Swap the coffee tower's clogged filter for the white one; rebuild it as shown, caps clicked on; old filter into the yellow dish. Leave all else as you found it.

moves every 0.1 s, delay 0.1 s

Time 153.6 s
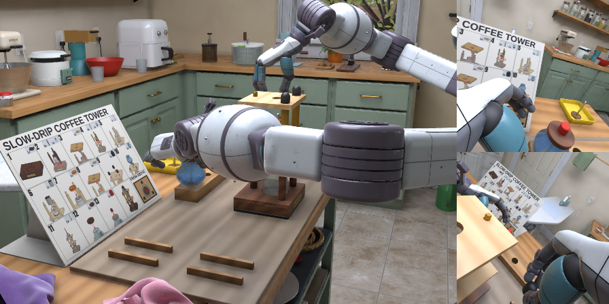C516 R532563613500600500400500503014t521538653i534572655m509573654e639542691 L470603571523565572596499471094t521500653i533385654m509385654e550555431

R486456469e476471473
R483464461e471474468
R481471456e470476465
R480483453t502509498e469482464
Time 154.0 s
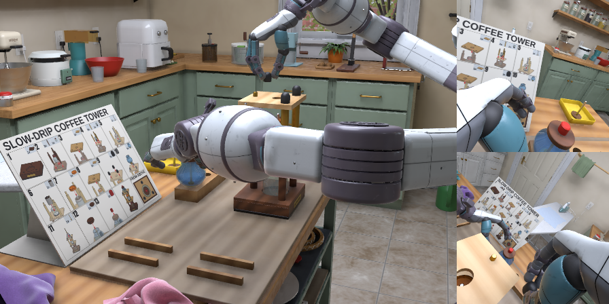C516 R525545597500600500400500503014t521538653i534572655m509573654e625528676 L470603571523565572596498471094t521500653i533385654m509385654e550556431

R480491455e472486466
R485497465e478493474
R490499477m499496498e487495483
R495500489
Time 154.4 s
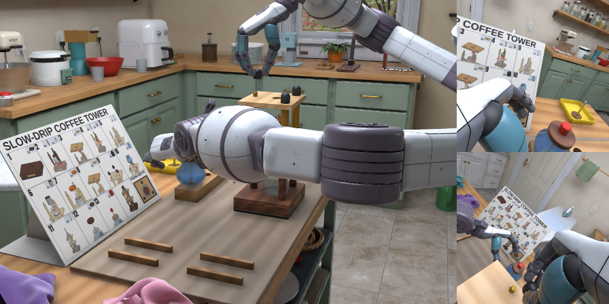C516 R518542582501600500400501503014t522538653i534572655m509573654e617524666 L470603571523565572596498471094t521500653i533385654m509385654e550556431

R499500497
hold
hold
R499506498
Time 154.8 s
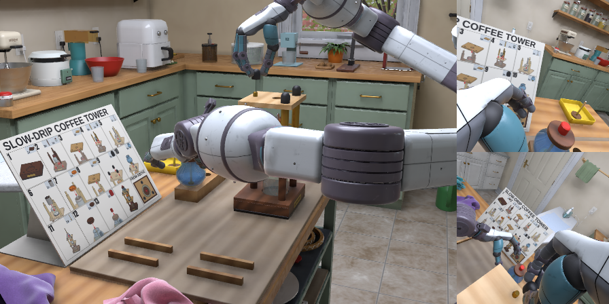C516 R518542581500600500400500503014t522538653i534572655m509572654e616524664 L470603571523565572596499471094t521500653i533385654m509385654e550556431

R499513496
R499516495
R500515495
R500513497
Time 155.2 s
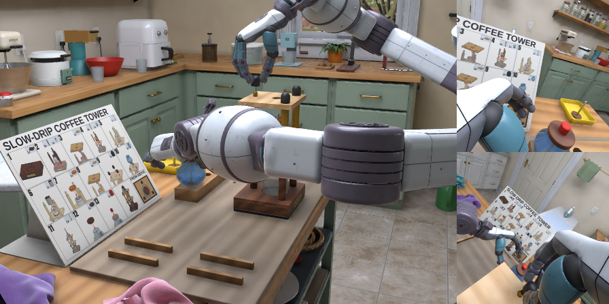C516 R517548579500600500400500503014t522538653i534572655m509572654e614526664 L470603571523565572596498471094t521500653i533385654m509385654e550556431

R500511499
R500509500
R500508500
hold
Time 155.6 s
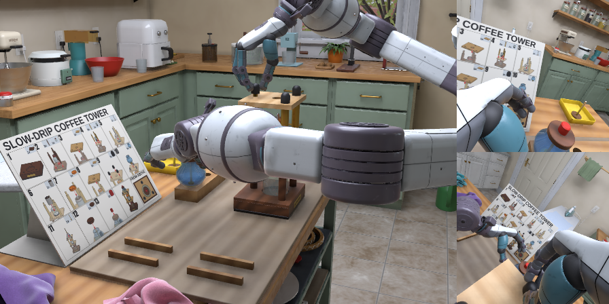C516 R518552578500600500400500503014t522538653i534572655m509572654e614529665 L470603571523565572596498471094t521500653i533385654m509385654e550556431

hold
hold
hold
R500503500t501512497i499493498
R500506500t502521493i498489496m500492497
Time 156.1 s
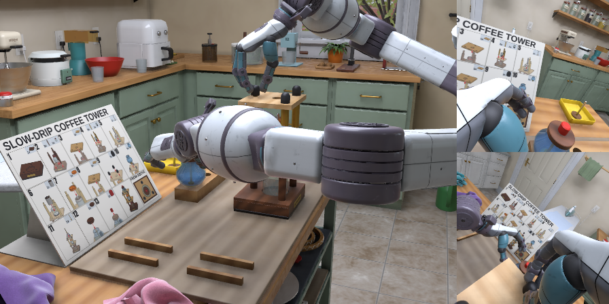C516 R518552578500600500400500503014t522538653i534572655m509572654e614529665 L470603571523565572596499471094t521500653i533385654m509385654e550556431

R500508500t503527490i498486495m499489495e501503503
R500510500t503527490e501503503
R500512500i497485495m499488495e501502502
R499514500t503525491
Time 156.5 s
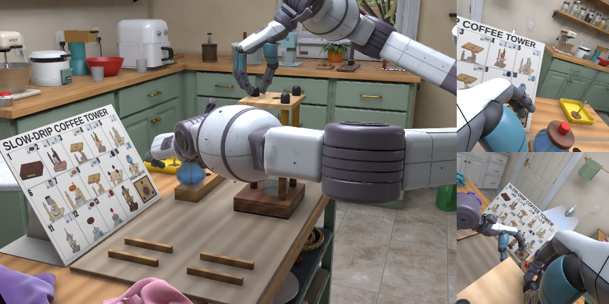C516 R518554578499600500400499503010t521541652i535572655m508572654e614529666 L471602571523565572596499471094t521500653i533385654m509385654e550556431

R498513500
R498514501500500499500
hold
hold
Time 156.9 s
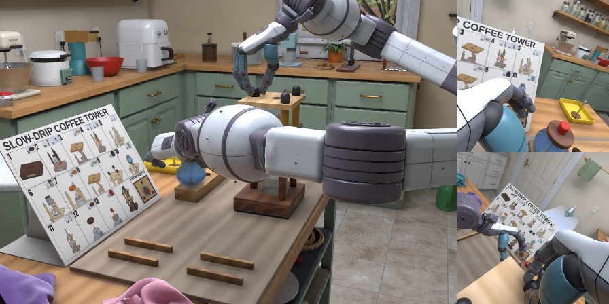C516 R518554578499600499400499503010t521541652i535571655m508572654e614529666 L471602571522565572596499471094t521500653i533385654m509385654e550556431

R498510500
R498507500
R498504500
R499501500
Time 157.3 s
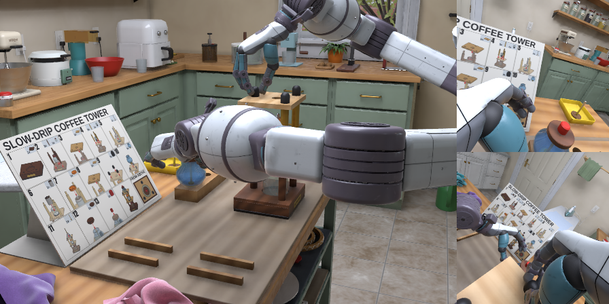C516 R518554578499600499400499503010t521541652i535571655m508572654e614529666 L471603571523565572596499471094t521500653i533385654m509385654e550556431

hold
hold
hold
R500501500t502519494i497489496m500490496 L502505507
R499500500t501507499i499496499m500496499 L504510514
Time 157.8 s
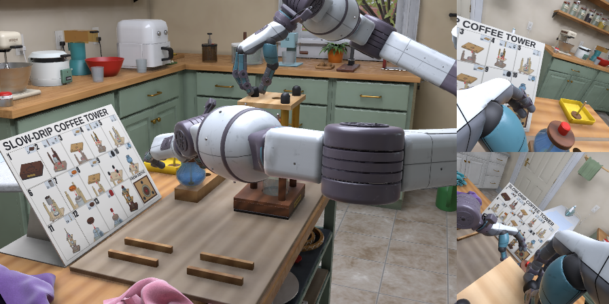C516 R518554578500600499400500503010t521541652i535571655m508573654e614529666 L470603571523565572596499471094t521500653i533385654m509385654e550556431

Rt500499500i500501500m500501500 L506516521
L507520523
R500495500i500501500 L508521525
R500488500t500500499i500501500m500501500 L507521523
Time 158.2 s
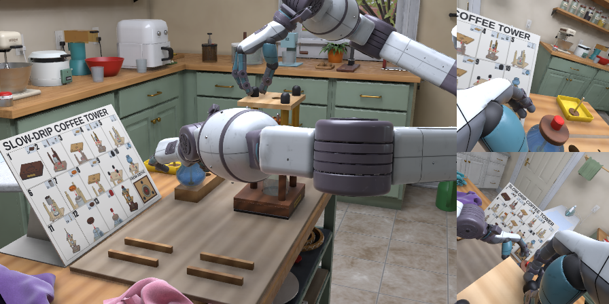C516 R518554578500600500400500503014t521539653i535573655m508574654e614529665 L473610580523565572596498471094t521500653i533385654m509385654e546554438

R500479500t500498500i500503500m500503500 L506517520
R500475500t500493500i499508499m500507500 L505514515
R501479499t500490501i499512499m501510500e502488495 L503507508
R500485499t500491501i499511500m501509500
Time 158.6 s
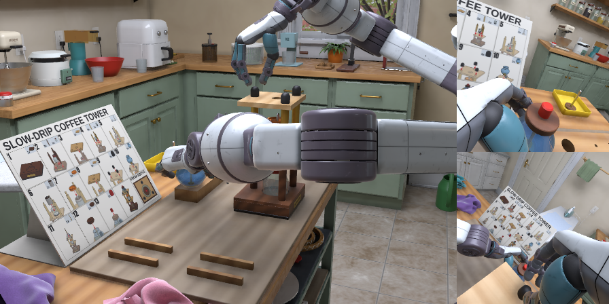C516 R517545578500600499400500503023t521535652i535578655m508579654e614525663 L475616587523565572596498471094t521500653i533385654m509385654e543553443

Rm501506500
R500498500t501499500i500502500
L499501500
hold
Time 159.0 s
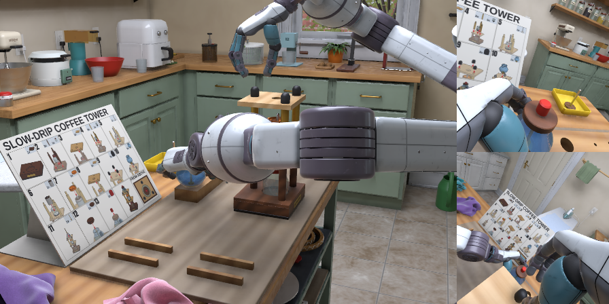C516 R518542578500600500400500503037t521529653i534587655m509586654e614523663 L476616588523565572596498471094t521500653i533385654m509385654e543552443

Lt500496500i500503500m500502500
Lt500493500i500506500m500505500
hold
Lt500493500i500506500m500505500
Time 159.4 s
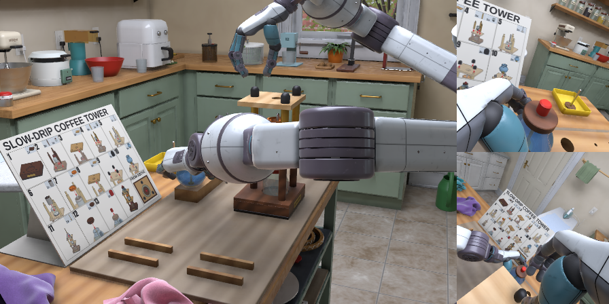C516 R518542578500600500400500503037t522529653i534586655m509586654e615523663 L475617588523565572596498471086t521495653i533389654m509388654e543553444

Lt500494500i500506500m500505500
Lt500495500i500506500m500505500
Lt500500501i500501500m500501500
Lt501494500i500503500m500502499
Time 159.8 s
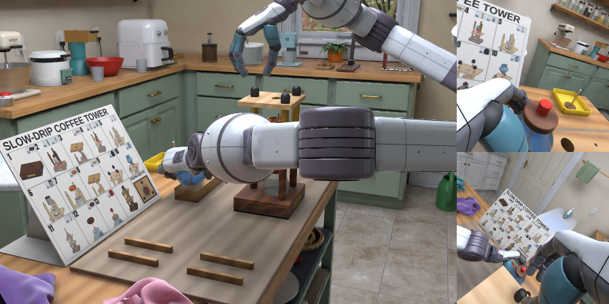C516 R518542578500600500400500503037t522529653i534586655m509586654e615523663 L475617588523565572596498471077t521491653i533394654m509392655e543553444

Lt501487500i500506500m500505499
Lt501481499i500508500m500508499
Li499508500
Lt501482499i499510500m500509500
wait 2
R506499504 L500492500m500508499
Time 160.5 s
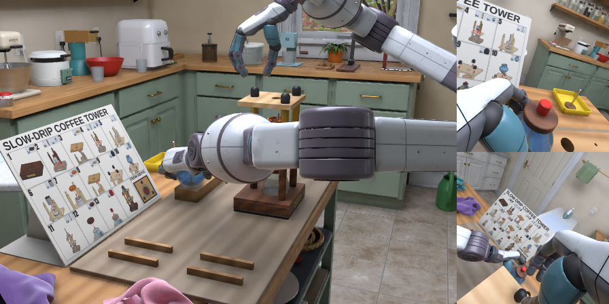C516 R518542578500600500400500503037t522529653i534586655m509586654e615523663 L475617588523565572596498471074t521488653i534395655m509393655e543553444

R514498509 L500485500
R526496517 L501476500
R535494523e526500526 L502471500
R540494527e532500530 L503461500
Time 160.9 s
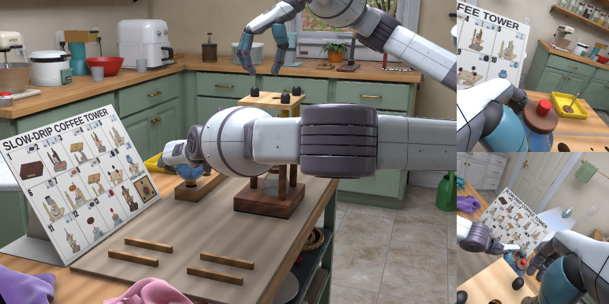C516 R527541584499600500400499504037t522529653i534586655m509587654e622524670 L475609587523565572596498472074t521488653i534395655m509393655e544550442

R543494527e534501530 L505453499500498500500
R544494528e535503529 L508447498500496500500e509481491
R544494528e536503528 L511446497500495500500e511481490
R544494528e537504526 L512445497500494500500e510480491
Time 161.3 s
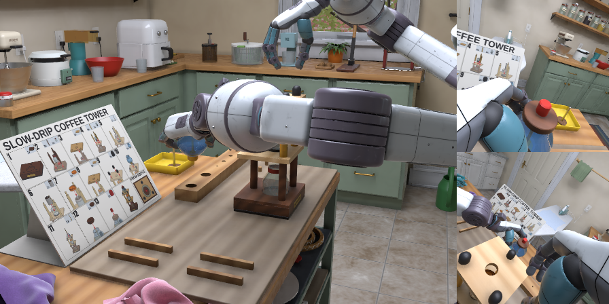C516 R544539596499600500400499504037t522529653i534586655m509587654e636525683 L478588587519565574597498476074t521488653i534395655m509393655e548543439

R543493528e537504524 L513444497500494500500e511479492
R541494527e536505522 L513444497500494500500e511479494
R537495524e533505519 L513444497500494501500e511479495
R528496518e525503513 L513445497500494501500e510479497
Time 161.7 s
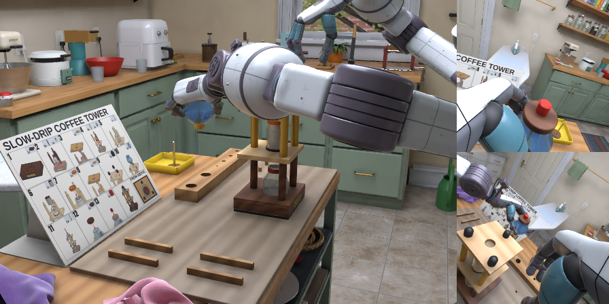C516 R561537607499600500400499504037t522529653i534586655m509587654e652527693 L483565586512565575599499486074t521488653i534395655m509393655e553534436

R518497511 L514445497500494500500e510479498
R508498505 L516446496500493500500e511479498
L521449494500493500500e512479497
R500500500 L530454493500493500500e514481493
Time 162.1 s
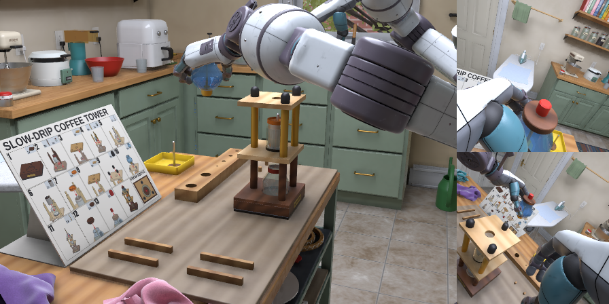C516 R566536610499600500400499503037t522529653i534586655m509587654e656528695 L489543584504565576600499496074t521488653i534395655m509393655e557526434

L539461491500493500500e515484490
L548477489500493500500
L553491487500493500500
L554505487500494500500
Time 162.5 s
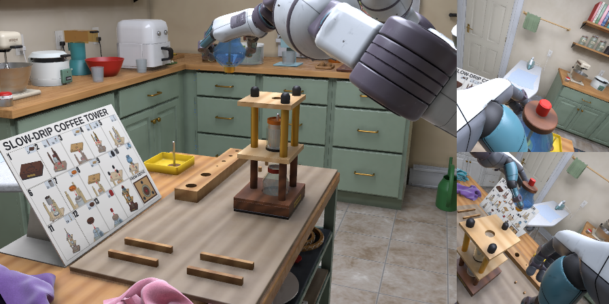C516 R566536610500600500400500503037t522529653i534586655m509587654e656528695 L505532580496564577600500505074t521488653i534395655m509393655e562521431

L553512487500494500500
L549519488499495500500e509504488
L545522490499495500500e506504491
L533520493499496499500e503503495
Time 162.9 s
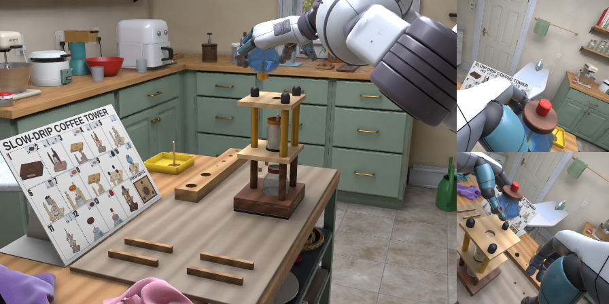C516 R566536610500600500400500503037t522529653i534586655m509587654e656528695 L526537575488564576599501514074t521488653i534395655m509393655e568521424

L521514496499498499500
L510508499
hold
L500501500
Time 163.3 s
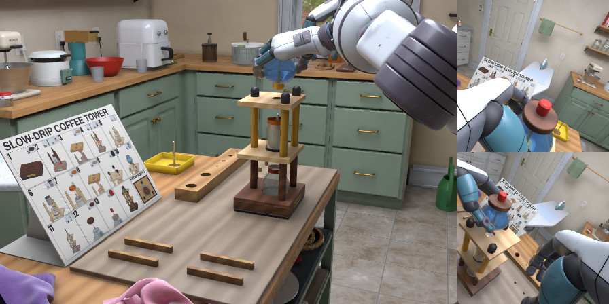C516 R566536610500600500400500503037t522529653i534586655m509587654e656528695 L533542573486564576598500518074t521488653i534395655m509393655e569522422

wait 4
R501500500
hold
Lt503482499i498509500
hold
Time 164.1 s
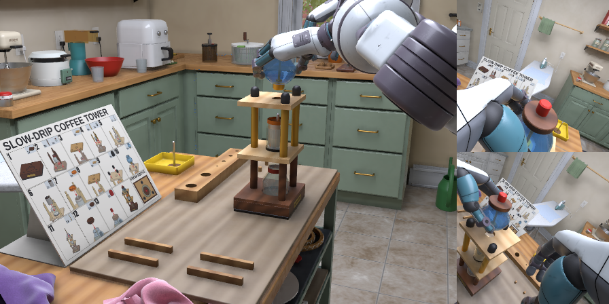C516 R566536610500600500400500503037t522529653i534586655m509587654e656528695 L533542573487564575598500517074t521488653i534395655m509393655e569522422

hold
L499505501500500499500
L498511502499500498500
L498513502499500498500
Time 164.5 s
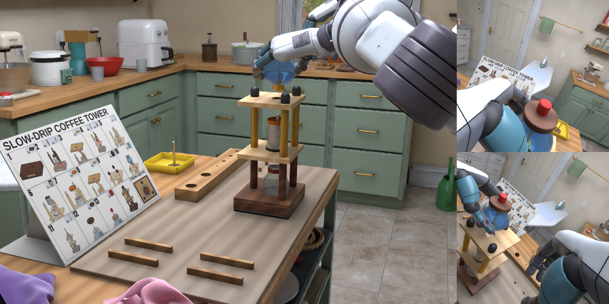C516 R566536610500600500400500503037t522529653i534586655m509587654e656528695 L533545573488565575598499517074t521488653i533395655m508393655e568523423

L499511501
L500510500500500499500
L501510500
L501510500
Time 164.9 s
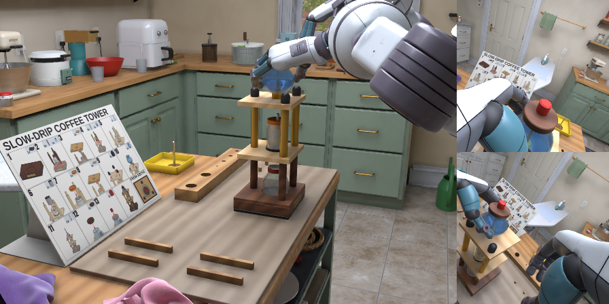C516 R566536610500600500400500503037t522529653i534586655m509587654e656528695 L533549574489565575598497517074t521488653i533395655m508393655e567524423

L500510500
L500506500
hold
hold
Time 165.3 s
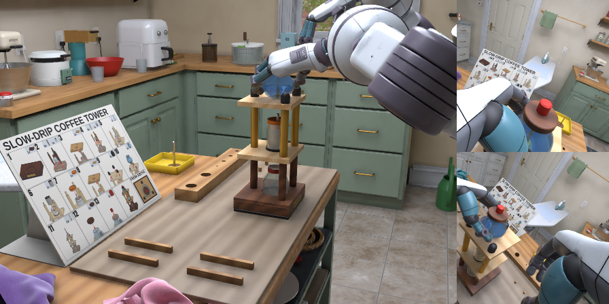C516 R566536610500600500400500503037t522529653i534586655m509587654e656528695 L533552574489565575598497517074t522488653i533395655m508394655e567524423

L500500500t501491500i500505500m501504500
Lt501500500i500501500m500501500
Lt500501500i500499500m500499500
hold
Lt501500500i500499500m500499500
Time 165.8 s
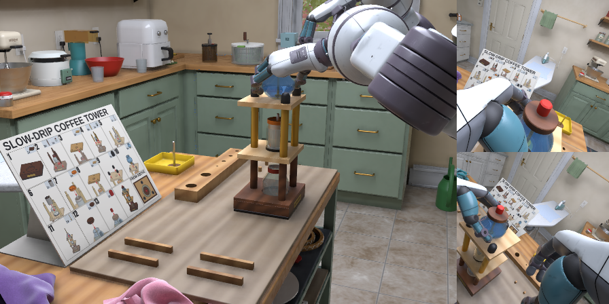C516 R566536610500600500400500503037t522529653i534586655m509587654e656528695 L533552574489565575598497517077t521491653i533394655m508392655e567524423

Lt500501500i500498500m500499500
Lt500505500i500495500m500495500
Lt500510500i500491500m500490500
Lt500508500i500493500m500492500
Lm500497500
Lt500501500
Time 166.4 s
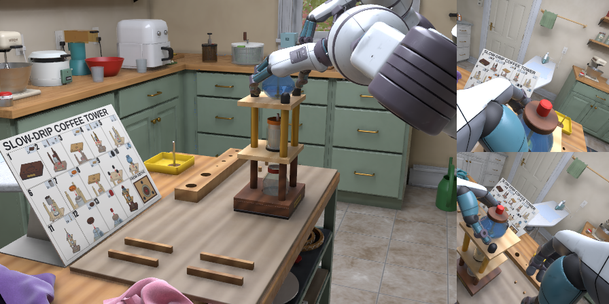C516 R566536610500600500400500503037t522529653i534586655m509587654e656528695 L533552574489565575598497517095t521500653i534385655m509383655e567524423

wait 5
L501498497
L502493492
L503486484
L504479476
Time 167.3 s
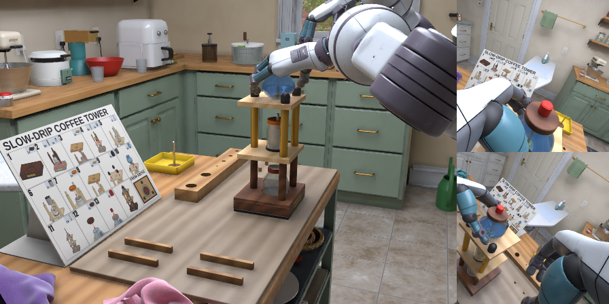C516 R566536611500600500400500503037t522529653i534586655m509587654e656528695 L533550572489566575598497517095t521500653i534385655m509384655e569526420

L505474470
L505472467
L505471466
L505471466
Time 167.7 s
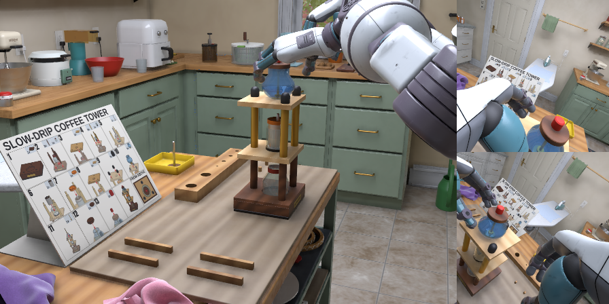C516 R566536610500600500400500503037t522529653i534586655m509587654e656528695 L535539559488565575598497517095t521500653i534385655m509384655e576533410

L505472467
L505473469
L504477474
L503484482
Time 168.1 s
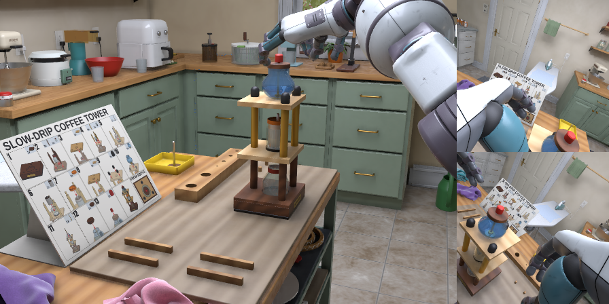C516 R566536610500600500400500503037t522529653i534586655m509587654e656528695 L537527546488565575598498517095t521500653i534385655m509384655e581539404

L501491490
hold
hold
hold
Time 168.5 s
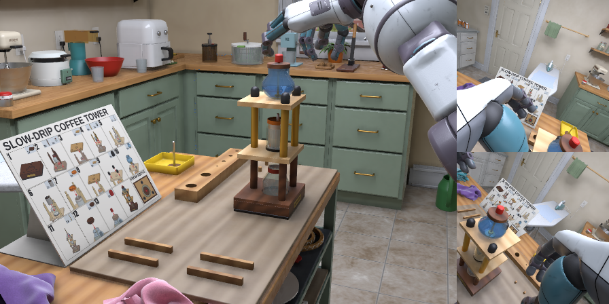C516 R566536610500600500400500503037t522529653i534586655m509587654e656528695 L538524542489565575598497517095t521500653i534385655m509384655e582540403

hold
hold
hold
L500500500
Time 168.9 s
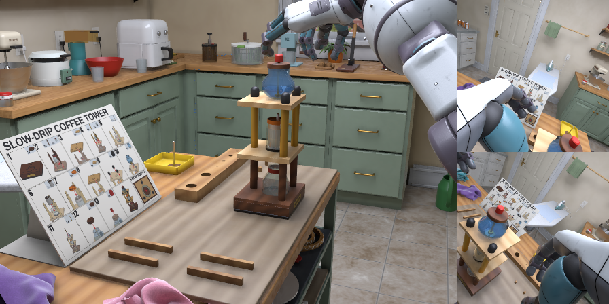C516 R566536610500600500400500503037t522529653i534586655m509587654e656528695 L538524542489565575598497517095t521500653i534385655m509384655e582540403

hold
hold
hold
hold
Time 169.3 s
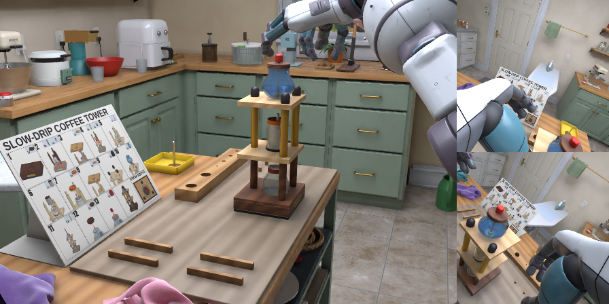C516 R566536610500600500400500503037t522529653i534586655m509587654e656528695 L538524542489565575598497517095t521500653i534385655m509384655e582540403

done
